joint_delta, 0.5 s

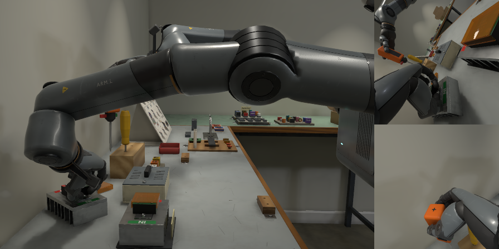R joints 110 69 -97 84 -103 37 -69, 739 -122 1127, 51 64 -58, 79 -62 1, 36, tips 16 17 124, 25 68 125, 6 69 124, -15 69 121. L joints 100 35 -127 38 -161 -68 -121, 715 106 899, 31 -33 -89, 26 93 -25, 5, tips 17 -30 108, 25 -59 109, 6 -44 69, -13 -41 62. Torso joints 555. Base. Camera 418 770 1160, 11 -98 -15, -99 -11 1

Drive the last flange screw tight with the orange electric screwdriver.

R501501500501501501500485t505540487i499480494m500486494r498495499 L532526491539502503507499t500498500i500498500m500500505r500501504 B500500500
